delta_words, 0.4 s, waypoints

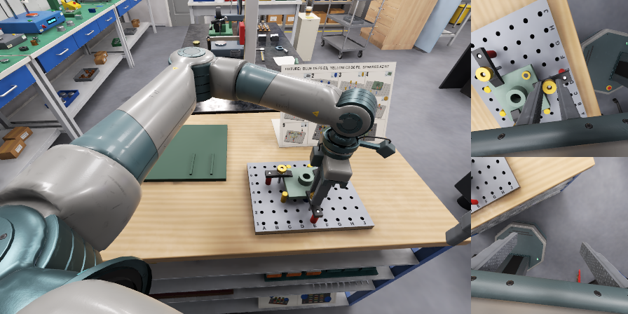R 428 353 126, 0 100 0, 86 0 -51, 128. L 214 481 335, 0 100 0, -18 0 -98, 26. Base. Head 31 45. Camera 576, 0 71 71, 100 0 0

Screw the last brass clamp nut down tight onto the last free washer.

R right 0 tipaway 0 L left 1 cw 1 open 15 B500500500
